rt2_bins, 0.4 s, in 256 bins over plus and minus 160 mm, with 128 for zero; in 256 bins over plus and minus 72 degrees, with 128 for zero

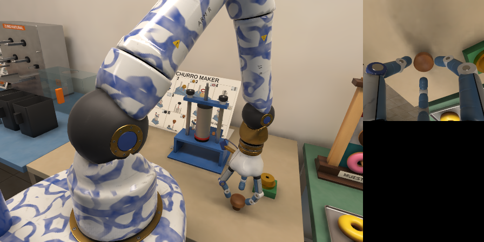R 349 -191 58, 0 0 -100, 48 -88 0, 48, tips 0 -33 147, 28 16 147, -27 15 147. Base. Camera -162 -204 511, 83 34 -44, 40 -91 5

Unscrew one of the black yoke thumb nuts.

0 144 138 216 128 128 102 196 128 129 128 127 128 128 128 128 128 128 128 128
